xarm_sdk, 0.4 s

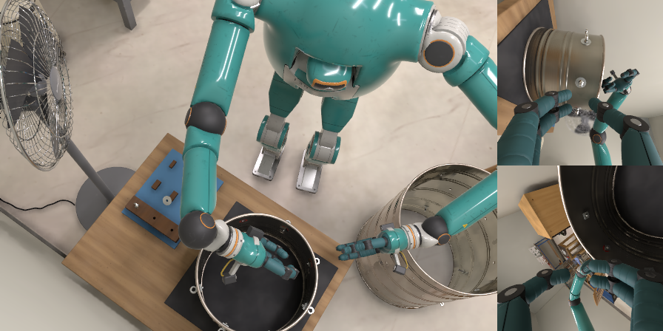R 633 46 250, -6 82 -57, -46 -53 -71, 24, tips 0 -22 130, 12 19 130, -12 21 131. L 538 175 135, 50 -87 -1, 6 2 100, 24, tips 0 21 145, 12 -20 147, -12 -19 146. Base. Camera 821 -29 1253, -35 -7 -93, -30 95 4
right.set_servo_cartesian([632.9, 45.6, 249.9, -128.5, 23.9, -13.7])
right.set_gripper_position(164)
right.move_thumb(0.0, -21.5, 129.5)
right.move_index(11.5, 19.1, 130.1)
right.move_middle(-11.5, 20.6, 130.7)
left.set_servo_cartesian([537.6, 175.5, 135.3, 90.6, 3.8, 30.0])
left.set_gripper_position(161)
left.move_thumb(0.0, 21.2, 145.2)
left.move_index(11.5, -20.3, 146.6)
left.move_middle(-11.5, -19.2, 146.2)
base.move(0.0, 0.0, 0.0)

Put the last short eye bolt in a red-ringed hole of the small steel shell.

right.set_servo_cartesian([632.9, 45.8, 249.6, -128.5, 23.9, -13.7])
right.move_thumb(0.0, -21.8, 129.7)
right.move_index(11.5, 19.4, 130.2)
right.move_middle(-11.5, 20.3, 130.6)
left.set_servo_cartesian([531.0, 165.1, 150.7, 89.4, 2.4, 27.2])
left.set_gripper_position(164)
left.move_thumb(0.0, 21.4, 145.2)
left.move_index(11.5, -21.0, 146.5)
left.move_middle(-11.5, -19.6, 146.3)
base.move(0.0, -0.1, 0.0)
